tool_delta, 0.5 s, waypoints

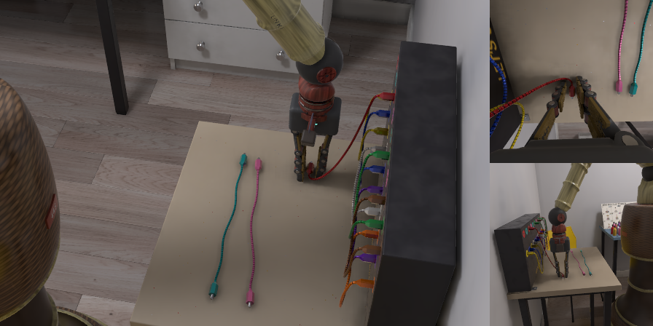R 123 1098 1017, 0 100 1, -98 0 17, 22. Camera 1878, -1 73 69, 100 1 0

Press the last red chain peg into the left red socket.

R500500502501499501478
